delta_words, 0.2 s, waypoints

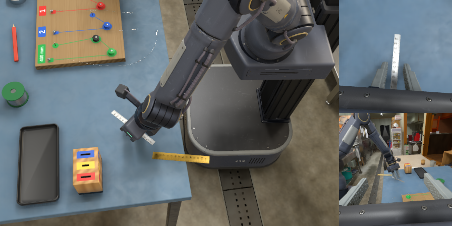R -86 642 948, 5 7 -100, -100 -5 -5, 110. L -69 925 451, -34 90 28, 63 0 78, 30. Camera 942, 3 88 47, 100 -3 0

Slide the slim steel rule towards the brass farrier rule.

R right 0 tipaway 0 L left 1 down 3
